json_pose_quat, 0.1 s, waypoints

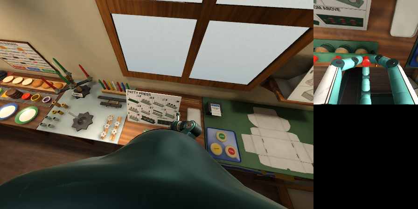R 325 -89 143, 2 -5 -100, -44 -90 3, 19, tips 0 -18 152, 16 9 152, -15 9 152. Base. Camera 97 11 887, 50 9 -86, 17 -99 0
{"arm": {"position": [0.325, -0.089, 0.143], "rotation": [0.021, 0.974, -0.226, 0.017], "gripper": 0.019, "thumb": [0.000, -0.018, 0.152], "index": [0.016, 0.009, 0.152], "middle": [-0.015, 0.009, 0.152]}, "base": [0.000, 0.000, 0.000]}

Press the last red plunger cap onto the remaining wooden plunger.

{"arm": {"position": [0.307, -0.078, 0.148], "rotation": [0.023, 0.967, -0.252, 0.013], "gripper": 0.005, "thumb": [0.000, -0.009, 0.148], "index": [0.005, 0.001, 0.146], "middle": [-0.004, 0.001, 0.146]}}
